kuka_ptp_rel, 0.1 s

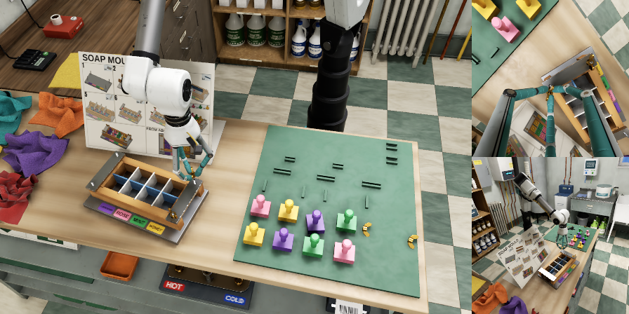R joints 39 133 -95 91 -48 50 -107, 59 -738 107, 0 0 -100, -67 -74 0, 10, tips 0 -12 200, 9 5 201, -10 7 201. Torso joints 397. Base. Camera 622 -1063 914, -49 42 -76, 70 71 -6

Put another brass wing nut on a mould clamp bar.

PTP_REL {A1 0.07, A2 -0.04, A3 -0.12, A4 -0.02, A5 -0.01, A6 -0.07, A7 -0.04}
GRIP(0.0)
